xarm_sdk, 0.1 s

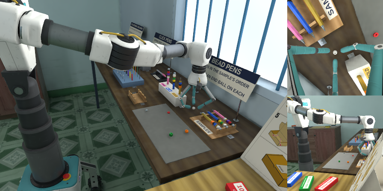R 748 -123 -11, 0 0 -100, -62 78 0, 37, tips 0 -24 167, 22 13 167, -22 13 167. Base. Camera 332 -883 506, 19 87 -46, 98 -22 0
arm.set_servo_cartesian([747.9, -122.6, -10.8, 180.0, 0.1, -141.6])
arm.set_gripper_position(181)
arm.move_thumb(0.0, -24.4, 167.3)
arm.move_index(22.1, 12.8, 167.1)
arm.move_middle(-21.8, 12.7, 167.1)
base.move(0.0, 0.0, 0.0)

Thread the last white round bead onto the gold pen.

arm.set_servo_cartesian([749.0, -123.1, -23.5, 180.0, 0.1, -141.6])
arm.set_gripper_position(142)
arm.move_thumb(0.0, -19.3, 167.3)
arm.move_index(18.1, 10.8, 167.1)
arm.move_middle(-17.8, 10.7, 167.1)
